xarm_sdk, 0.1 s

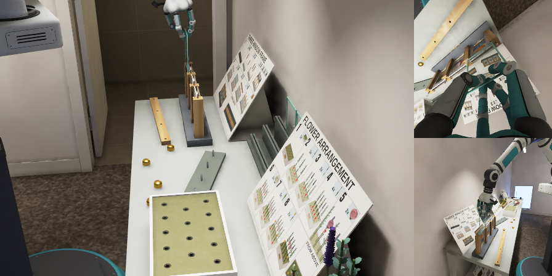R 665 207 303, 21 -7 -97, 91 -34 23, 2, tips 0 -6 145, 29 -9 147, 7 9 147, -6 9 147, -29 -10 146. Base. Camera -77 -1439 784, 40 80 -45, 89 -45 -2
arm.set_servo_cartesian([665.1, 207.0, 303.3, 167.0, -0.6, 69.4])
arm.set_gripper_position(11)
arm.move_thumb(0.0, -5.6, 145.0)
arm.move_index(28.8, -9.4, 146.7)
arm.move_middle(6.6, 8.6, 146.6)
arm.move_ring(-6.1, 8.6, 146.7)
arm.move_little(-29.1, -9.6, 146.4)
base.move(0.0, 0.0, 0.0)

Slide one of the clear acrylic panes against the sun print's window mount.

arm.set_servo_cartesian([665.6, 206.9, 296.4, 167.0, -0.6, 69.4])
arm.set_gripper_position(0)
arm.move_thumb(0.0, 6.5, 137.3)
arm.move_index(28.7, -9.3, 146.7)
arm.move_middle(1.0, 1.1, 141.6)
arm.move_ring(-0.6, 1.0, 141.7)
arm.move_little(-29.0, -9.6, 146.5)
